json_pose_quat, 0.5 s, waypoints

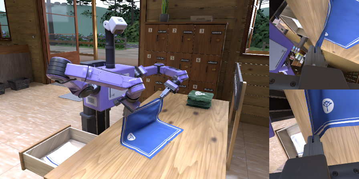R 331 -167 993, -44 20 -87, 89 0 -45, 2. L 332 216 996, -31 -72 -62, 94 -15 -30, 2. Base. Camera 935 -878 1414, -58 76 -29, 79 62 2
{"right": {"position": [0.331, -0.167, 0.993], "rotation": [0.233, -0.702, -0.667, 0.092], "gripper": 0.002}, "left": {"position": [0.332, 0.216, 0.996], "rotation": [0.163, 0.641, 0.632, -0.404], "gripper": 0.002}, "base": [0.000, 0.000, 0.000]}

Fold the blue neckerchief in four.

{"right": {"position": [0.383, -0.173, 0.945], "rotation": [0.247, -0.699, -0.663, 0.105], "gripper": 0.000}, "left": {"position": [0.386, 0.210, 0.948], "rotation": [0.142, 0.635, 0.638, -0.410], "gripper": 0.000}}
